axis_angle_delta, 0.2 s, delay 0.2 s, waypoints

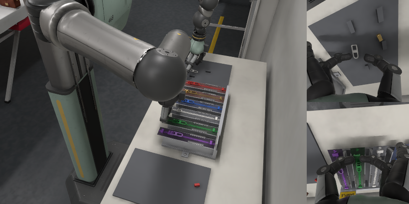R 343 -93 67, 0 4 -100, -1 100 4, 10, tips 0 -16 129, 23 91 138, 0 11 130, -23 91 138. L 362 306 29, -3 -4 -100, 42 91 -4, 26, tips 0 23 129, 23 -102 129, 0 -21 131, -23 -102 129. Base. Camera 511 -760 761, -23 70 -67, 95 31 0

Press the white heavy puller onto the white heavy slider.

right position: 0.1 0.2 -0.6; rotation: 0.93 -0.12 -0.35 0.3; gripper: 0.0; thumb: 0.0 0.1 -0.1; index: 0.0 0.0 0.0; middle: 0.0 -0.2 -0.1; ring: 0.0 0.0 0.0
left position: 0.0 -0.1 0.0; rotation: 0.10 -0.12 -0.99 0.8; gripper: 2.5; thumb: 0.0 -0.1 -0.1; index: 0.0 0.0 0.0; middle: 0.0 0.0 0.0; ring: 0.0 0.0 0.0
base: 0.0 0.0 0.0
